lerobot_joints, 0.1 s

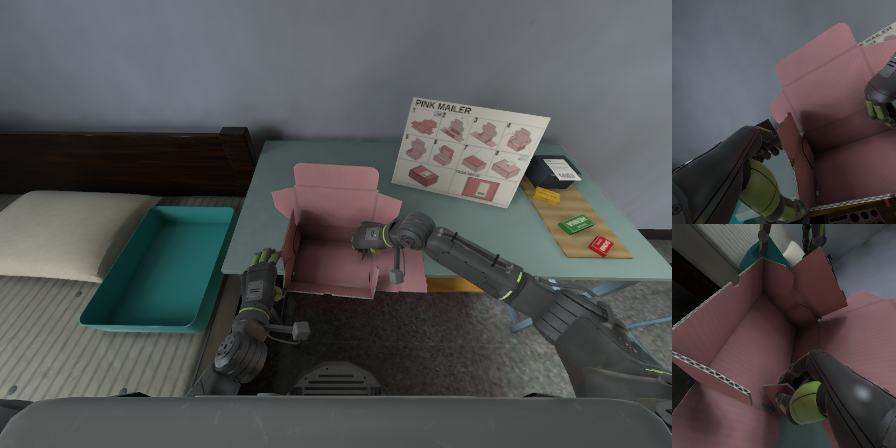R joints 36 36 -58 102 47 -54 -26, 465 -90 823, 28 -12 -95, 30 95 -4, 0, tips 16 45 121, 21 57 125, 4 56 124, -13 53 122, -28 55 109. L joints -27 21 -27 131 132 43 -114, 362 139 880, 57 -12 -81, -82 -16 -56, 76, tips 15 -2 125, 21 -94 126, 4 -92 125, -13 -92 122, -27 -92 108. Torso joints 473. Base. Head 0 53. Camera 95 0 1434, 61 0 -79, 0 -100 0
{"right_j1.pos": 35.8, "right_j2.pos": 36.4, "right_j3.pos": -58.4, "right_j4.pos": 101.9, "right_j5.pos": 46.7, "right_j6.pos": -53.6, "right_j7.pos": -25.8, "right_grip.pos": 0, "right_thumb_x.pos": 16.4, "right_thumb_y.pos": 44.8, "right_thumb_z.pos": 121.4, "right_index_x.pos": 20.8, "right_index_y.pos": 56.9, "right_index_z.pos": 124.9, "right_middle_x.pos": 3.9, "right_middle_y.pos": 55.8, "right_middle_z.pos": 124.2, "right_ring_x.pos": -12.5, "right_ring_y.pos": 52.8, "right_ring_z.pos": 121.7, "right_little_x.pos": -27.7, "right_little_y.pos": 54.7, "right_little_z.pos": 109.4, "left_j1.pos": -26.8, "left_j2.pos": 20.6, "left_j3.pos": -27.3, "left_j4.pos": 131.4, "left_j5.pos": 132.3, "left_j6.pos": 43.1, "left_j7.pos": -113.5, "left_grip.pos": 79, "left_thumb_x.pos": 15.0, "left_thumb_y.pos": -2.3, "left_thumb_z.pos": 124.5, "left_index_x.pos": 20.6, "left_index_y.pos": -93.7, "left_index_z.pos": 125.5, "left_middle_x.pos": 4.0, "left_middle_y.pos": -92.1, "left_middle_z.pos": 125.3, "left_ring_x.pos": -12.8, "left_ring_y.pos": -92.5, "left_ring_z.pos": 121.6, "left_little_x.pos": -27.4, "left_little_y.pos": -91.9, "left_little_z.pos": 108.2, "t1.pos": 473.0, "forward.pos": 0.0, "left.pos": 0.0, "turn_left.pos": 0.0, "pan.pos": 0.1, "tilt.pos": 52.6}

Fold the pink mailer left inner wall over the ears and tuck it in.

{"right_j1.pos": 35.8, "right_j2.pos": 36.3, "right_j3.pos": -58.5, "right_j4.pos": 101.7, "right_j5.pos": 46.8, "right_j6.pos": -53.6, "right_j7.pos": -25.9, "right_grip.pos": 0, "right_thumb_x.pos": 16.5, "right_thumb_y.pos": 72.1, "right_thumb_z.pos": 106.2, "right_index_x.pos": 19.1, "right_index_y.pos": 30.6, "right_index_z.pos": 110.6, "right_middle_x.pos": 4.5, "right_middle_y.pos": 51.6, "right_middle_z.pos": 122.8, "right_ring_x.pos": -12.3, "right_ring_y.pos": 50.7, "right_ring_z.pos": 120.7, "right_little_x.pos": -27.8, "right_little_y.pos": 54.8, "right_little_z.pos": 109.4, "left_j1.pos": -28.4, "left_j2.pos": 20.3, "left_j3.pos": -26.2, "left_j4.pos": 129.3, "left_j5.pos": 127.3, "left_j6.pos": 38.2, "left_j7.pos": -109.5, "left_grip.pos": 91, "left_thumb_x.pos": 15.0, "left_thumb_y.pos": 2.7, "left_thumb_z.pos": 124.5, "left_index_x.pos": 20.8, "left_index_y.pos": -101.0, "left_index_z.pos": 124.5, "left_middle_x.pos": 4.0, "left_middle_y.pos": -97.9, "left_middle_z.pos": 125.7, "left_ring_x.pos": -12.7, "left_ring_y.pos": -98.3, "left_ring_z.pos": 121.6, "left_little_x.pos": -27.9, "left_little_y.pos": -98.1, "left_little_z.pos": 105.6, "t1.pos": 472.9, "forward.pos": 0.0, "left.pos": 0.0, "turn_left.pos": 0.0, "pan.pos": 0.1, "tilt.pos": 52.6}
